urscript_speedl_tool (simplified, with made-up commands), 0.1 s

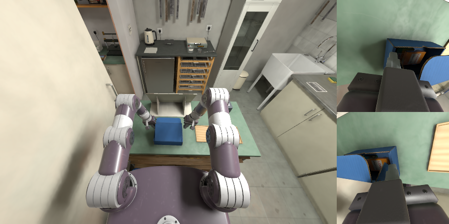R 134 806 486, -33 95 2, 95 33 -2, 0. L -113 841 503, 33 94 0, 94 -33 -4, 0. Base. Head 0 52. Camera 1794, 0 79 62, 100 0 0

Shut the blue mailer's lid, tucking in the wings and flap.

right: speedl(in_tool([0.001, -0.116, -0.192, 0.01, -0.06, 0.02]), a=5)
right: rq_move(146)
left: speedl(in_tool([0.000, 0.000, 0.000, 0.00, 0.00, 0.00]), a=5)
left: rq_move(255)
set_base([0.000, 0.000, 0.00])
set_head([0.00, 0.00])
